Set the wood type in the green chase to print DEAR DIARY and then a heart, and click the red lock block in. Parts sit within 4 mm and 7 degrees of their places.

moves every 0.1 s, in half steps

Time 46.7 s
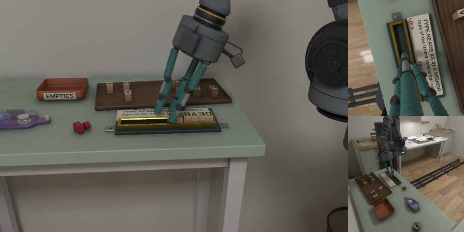C526 R499577413463593497446481582029e548465382

hold
R500500500500500500512
hold
hold
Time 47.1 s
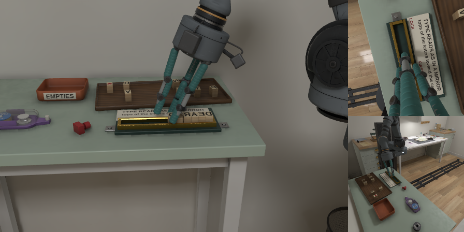C526 R499577413463593497446481582034e548465382

hold
hold
hold
R500482500
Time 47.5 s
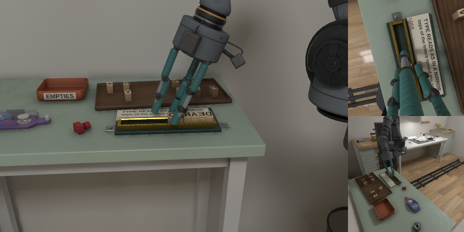C526 R499577413463593497446481582041e548465382

R501466506
R506466533500496500500
R510478564500494500500
R512490590500492500500
